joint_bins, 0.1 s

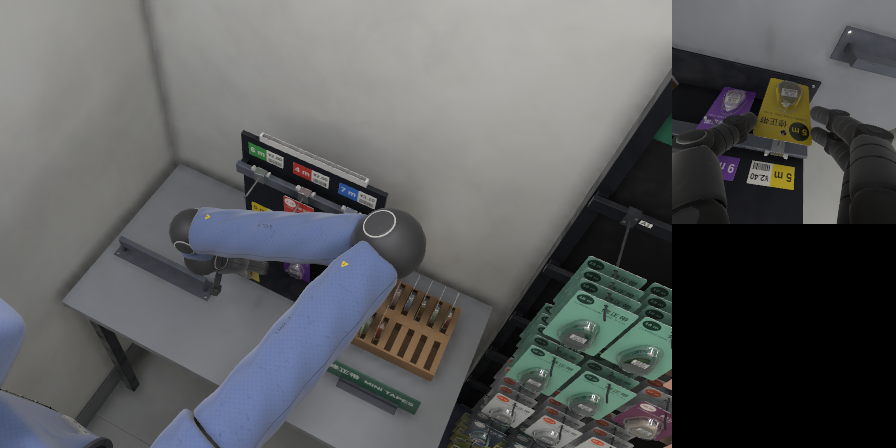R joints 105 18 -117 124 -71 -32 95, 709 -9 157, 55 1 -84, -13 99 -8, 70, tips 0 -47 176, 15 43 177, -15 47 177. Torso joints 631. Base. Camera 31 -493 1533, 53 20 -82, 45 -89 8

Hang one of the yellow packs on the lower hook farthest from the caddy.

128 128 128 128 128 128 128 92 128 128 128 128 128 128 128 128 128 128 128 128 128
